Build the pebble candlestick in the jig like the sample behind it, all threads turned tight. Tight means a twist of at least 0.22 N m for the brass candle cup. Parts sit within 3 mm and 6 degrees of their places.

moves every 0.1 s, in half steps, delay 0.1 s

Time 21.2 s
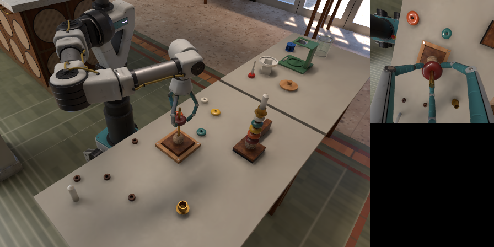C542 R506677446499600500561501421051t500468699i528516699m472516699e432606397

R499582502
R501558503
R500530504
hold
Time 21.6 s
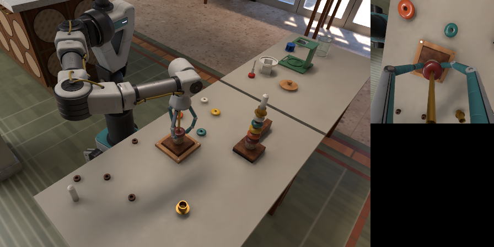C542 R506692446499600500561501421051t500468699i528516699m472516699e432613397

hold
hold
R499500502500498500500t500505499i493496498m507496498
R499496502500494500500t500499500i500500501m500500501
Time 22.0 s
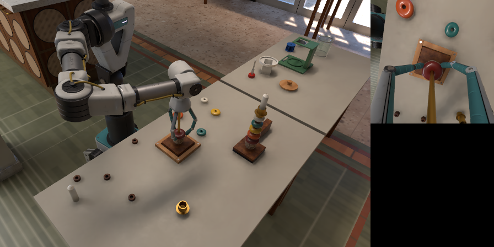C542 R506694446500600500561500421051t500468699i528516699m472516699e432614397

R497478505i501500500m499500500
R491458511t500499500i501501500m499501500e494478499
R470448535t500498500i501501499m499501499e490472497
R442456561t500496500i503502500m497502500
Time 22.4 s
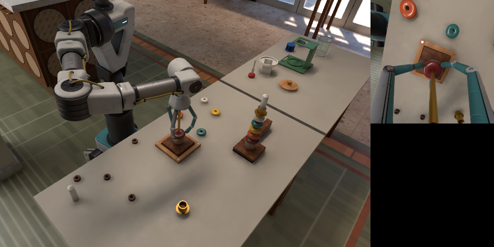C542 R505690447500600500563500422054t500467699i529517699m471517699e432613397

R412482569t500496500i504502500m496502500
R394504556t500497500m497502500
R382524525500502500500t500498501i502501500
R377538499
